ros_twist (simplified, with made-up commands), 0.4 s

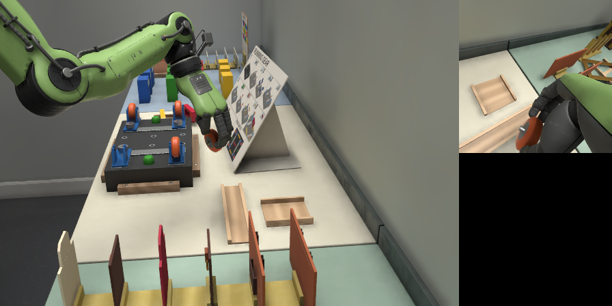R 474 -414 187, 22 14 -97, -34 -92 -21, 41, tips 15 18 124, 24 74 125, 6 74 125, -11 42 56. Base. Camera -324 -987 566, 76 51 -39, 54 -84 -3

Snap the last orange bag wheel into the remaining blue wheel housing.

twist: {linear: {x: 0.000, y: 0.000, z: 0.000}, angular: {x: 0.00, y: 0.00, z: 0.00}}
gripper: {position: 0.026}
thumb: {thumb_x: 0.000, thumb_y: 0.000, thumb_z: 0.000}
index: {index_x: 0.000, index_y: 0.000, index_z: 0.000}
middle: {middle_x: 0.000, middle_y: 0.000, middle_z: 0.000}
ring: {ring_x: 0.000, ring_y: 0.000, ring_z: 0.000}
cmd_vel: {linear: {x: -0.043, y: 0.000}, angular: {z: 0.031}}
